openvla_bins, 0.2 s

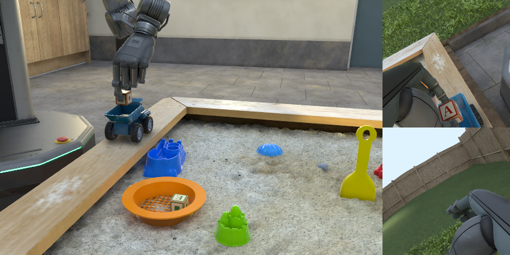R -783 -253 328, 57 48 -67, -69 -17 -70, 114, tips 18 -13 147, 25 124 148, 5 125 149, -15 125 145, -33 123 122. L -183 -93 1001, -15 90 42, 27 -37 89, 17, tips 18 -31 148, 18 -78 149, 8 -54 75, -12 -52 66, -26 -49 61. Camera 658, 0 -95 -32

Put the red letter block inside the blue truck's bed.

128 128 128 128 128 128 255 128 128 128 128 128 128 128 128 128 128 128 128 128 128 128 128 139 132 128 127 128 3 128 128 128 128 128 128 128 128 128 128 128 128 128 128 128
